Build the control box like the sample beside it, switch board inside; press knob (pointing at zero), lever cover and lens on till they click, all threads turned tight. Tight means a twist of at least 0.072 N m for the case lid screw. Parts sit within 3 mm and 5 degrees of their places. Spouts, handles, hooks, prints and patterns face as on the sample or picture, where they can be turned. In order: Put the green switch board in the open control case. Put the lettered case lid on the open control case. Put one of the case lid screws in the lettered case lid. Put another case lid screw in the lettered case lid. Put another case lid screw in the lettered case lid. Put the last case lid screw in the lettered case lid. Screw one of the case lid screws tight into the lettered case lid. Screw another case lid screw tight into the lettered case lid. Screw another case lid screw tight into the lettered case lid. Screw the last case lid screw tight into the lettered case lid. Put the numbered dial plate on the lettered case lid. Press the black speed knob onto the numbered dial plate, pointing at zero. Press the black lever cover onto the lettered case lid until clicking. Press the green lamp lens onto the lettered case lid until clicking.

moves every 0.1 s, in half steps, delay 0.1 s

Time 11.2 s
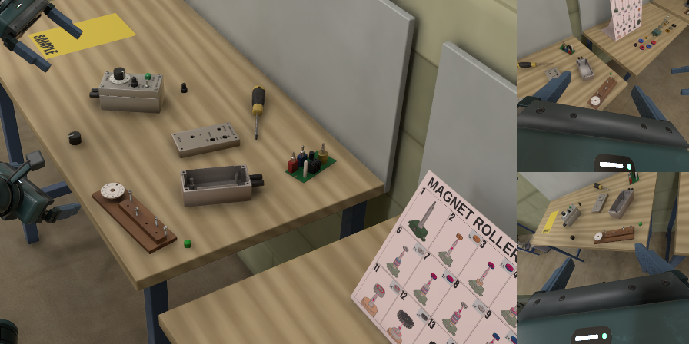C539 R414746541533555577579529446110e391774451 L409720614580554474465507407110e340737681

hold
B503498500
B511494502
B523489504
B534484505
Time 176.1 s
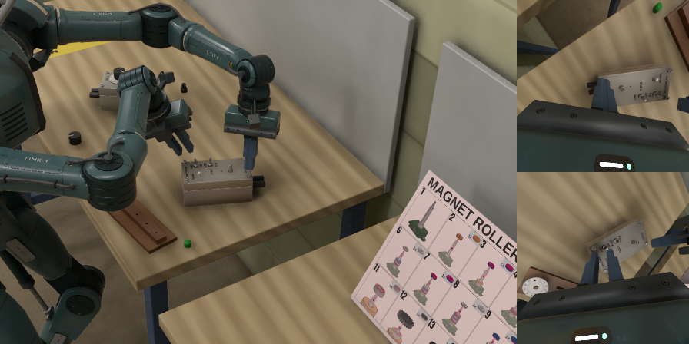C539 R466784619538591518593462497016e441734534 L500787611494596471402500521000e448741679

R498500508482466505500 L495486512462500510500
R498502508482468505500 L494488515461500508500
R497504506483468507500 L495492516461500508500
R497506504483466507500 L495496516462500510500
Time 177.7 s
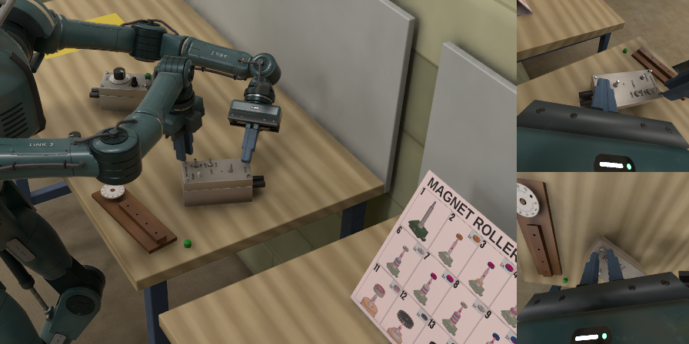C539 R466790621505600501550496586016e442733548 L498789616482556419402499522000e439759690

R500504500497484506500
R500502500499490503500
R500502500
R500502500500498500500
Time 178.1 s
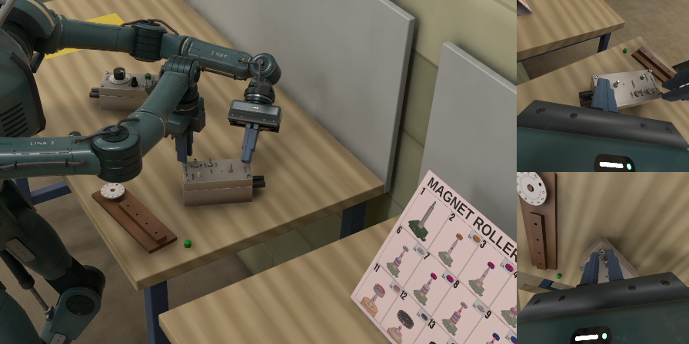C539 R466791621500600499538501593016e442733550 L498789616482556420402499522000e439759690

R500500500
hold
hold
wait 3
L497500499
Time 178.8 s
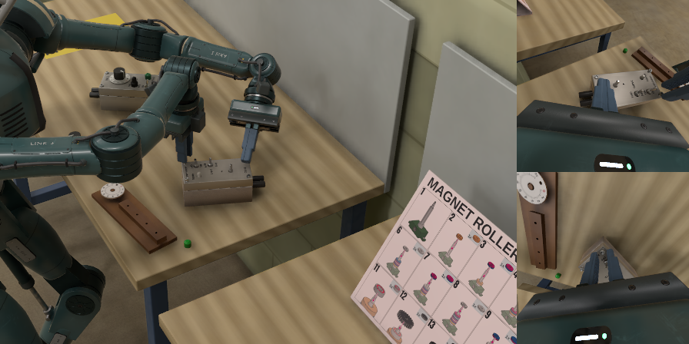C539 R466791621500600499537501593016e442733550 L498789616482556420402499522000e439759690

hold
L500500500
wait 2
L500502500
L500506500499500498500
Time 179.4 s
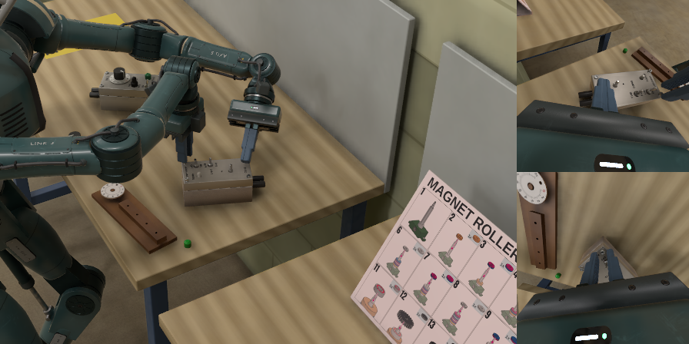C539 R466791621500600499537501593016e442733550 L498789616482556420402499522000e439759691

L500510500
L500514500
L502516499
L502518499498500501500
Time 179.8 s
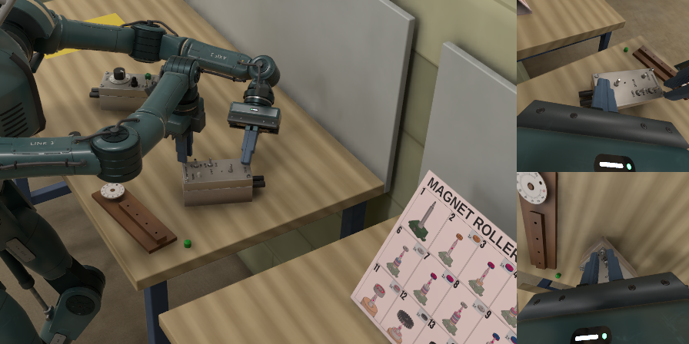C539 R466791621500600499537501593016e442733550 L498791616482556419402500522000e439760690

L500516500
L498514501
L498518501
hold
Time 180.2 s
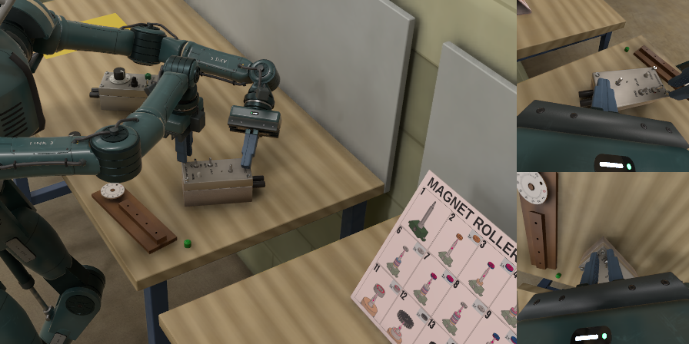C539 R465791621500600499537501593016e442733550 L498792616482554418402501522000e438761690

hold
R503502501
R503504501
R502508499
R500512500
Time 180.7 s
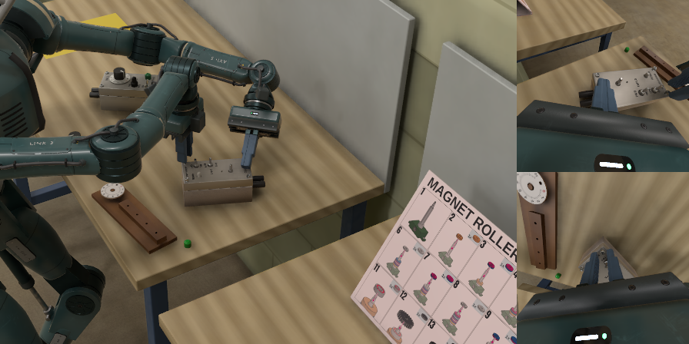C539 R466791621500600499537501593016e442734550 L498792616482554418402501522000e438761690

R502512499
R503512501
R503510501
R500506500
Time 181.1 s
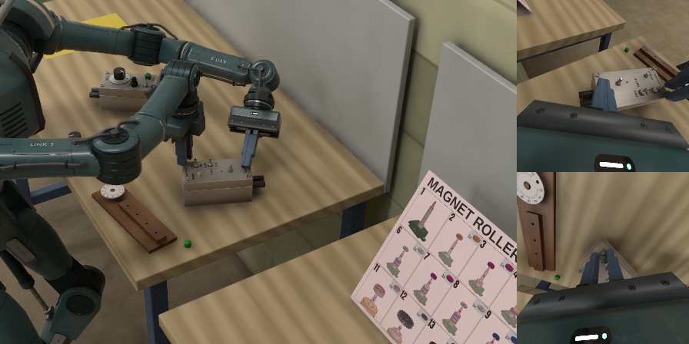C539 R466793621500600499537501593016e442735550 L498792616482554418402501522000e438761690

R500504500
hold
hold
R503500501500500500495
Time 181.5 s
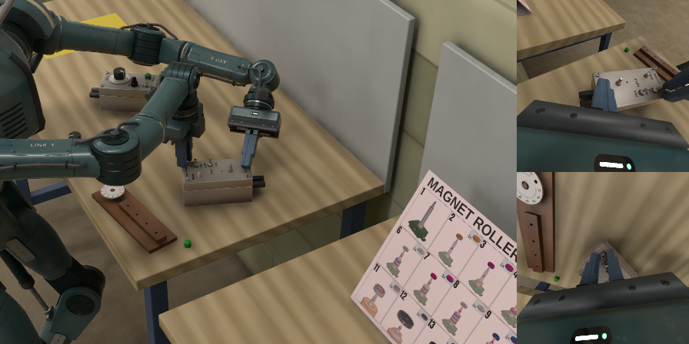C539 R465794621500600499537501593016e442735550 L498792616482554418402501522000e438761690

hold
R502500499500500500497
hold
R502500499500500500497
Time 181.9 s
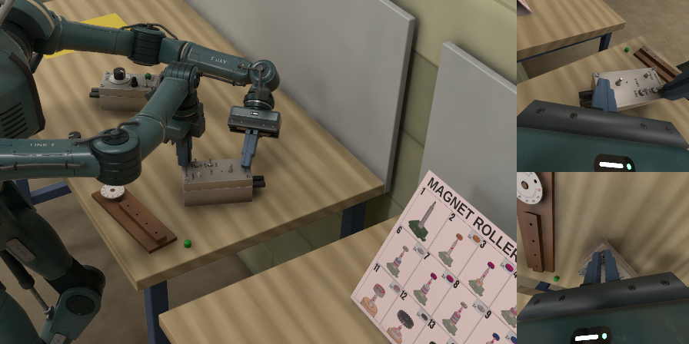C539 R465794621500600499537500593009e442735550 L498792616482554418402501522000e438761690

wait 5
R504500500
hold
hold
hold
R502500499500544500500
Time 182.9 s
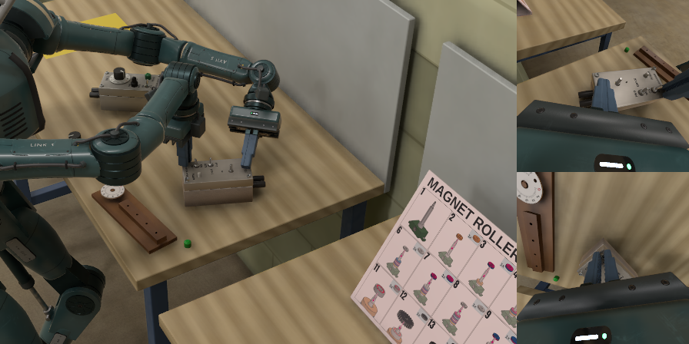C539 R466794621500600499537500593008e442735550 L498792616482554418402501522000e438761690

R502500499500588500500
R502500499500606500500
R503500501500606500500
R503500501500606500500
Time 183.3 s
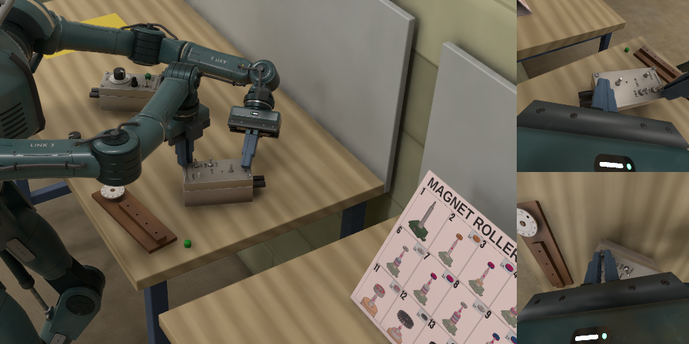C539 R466794621500600499578500563008e442735550 L498792616482554418402501522000e438761690

R503500501500608500500
R502500499499608498500
R502500499499606498500
R502500499500606500500
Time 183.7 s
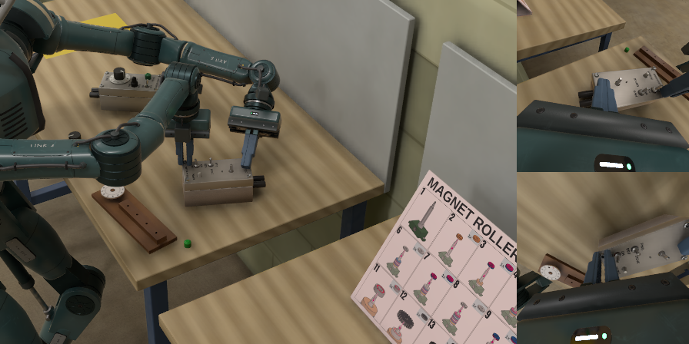C539 R466794621500600500598500478008e442735550 L498792616482554418402501522000e438761690

R503500501500606500500
R503500501498606501500
R503500501497608499500
R502500499499608498500
